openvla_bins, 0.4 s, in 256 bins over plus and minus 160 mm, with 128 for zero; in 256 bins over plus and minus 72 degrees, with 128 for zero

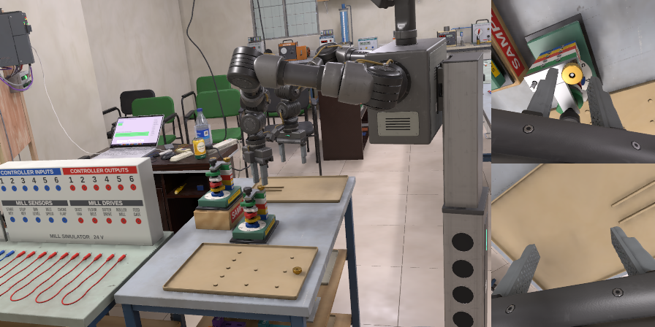R 194 -16 2145, 12 96 27, -81 -7 58, 86. L 51 59 1836, 12 95 28, 62 15 -77, 36. Base. Camera 746, -12 -95 -27

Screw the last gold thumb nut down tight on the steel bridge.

128 128 128 128 128 128 199 139 139 81 123 88 117 84 128 128 128
